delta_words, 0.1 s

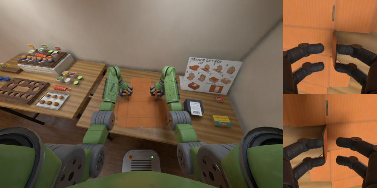R 124 669 474, -23 97 0, -97 -23 -1, 19, tips 18 -17 129, 18 18 130, -18 18 130, -18 -17 129. L -124 669 473, 23 97 0, -97 23 -2, 18, tips 18 17 128, 18 -17 130, -18 -17 130, -18 17 128. Base. Head 0 54. Camera 1598, 0 81 58, 100 0 0

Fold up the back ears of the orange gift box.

R left 33 down 3 near 1 tipleft 2 close 8t500501500i500493497m500493497r500504499 L right 33 down 3 tipright 1 close 7t500498500i500505498m500506497r500496499 B500500500
